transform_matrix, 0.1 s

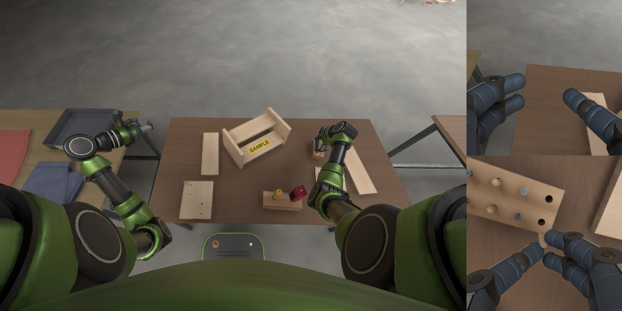R 613 -482 92, -5 -4 -100, -98 -17 6, 0, tips 0 -9 145, 12 9 148, -12 5 146. L 552 368 379, 86 0 -51, 0 -100 0, 35, tips 0 27 146, 12 -26 147, -12 -26 147. Base. Head 0 60. Camera 101 -1 909, 50 0 -87, 0 -100 0
right matrix: 0.170 -0.984 -0.051 0.613 -0.985 -0.168 -0.040 -0.482 0.031 0.057 -0.998 0.092; gripper: 0.000; thumb: 0.000 -0.009 0.145; index: 0.012 0.009 0.148; middle: -0.012 0.005 0.146
left matrix: 0.515 -0.003 0.857 0.552 -0.001 -1.000 -0.003 0.368 0.857 0.001 -0.515 0.379; gripper: 0.035; thumb: 0.000 0.027 0.146; index: 0.012 -0.026 0.147; middle: -0.012 -0.026 0.147
base: 0.000 0.000 0.000
head: 0.000 1.050

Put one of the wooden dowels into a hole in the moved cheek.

right matrix: 0.273 -0.961 -0.038 0.607 -0.961 -0.271 -0.044 -0.435 0.032 0.049 -0.998 0.106; gripper: 0.001; thumb: 0.000 -0.006 0.144; index: 0.012 0.003 0.145
left matrix: 0.514 -0.003 0.857 0.552 -0.001 -1.000 -0.003 0.368 0.857 0.001 -0.514 0.379
head: -0.002 1.051
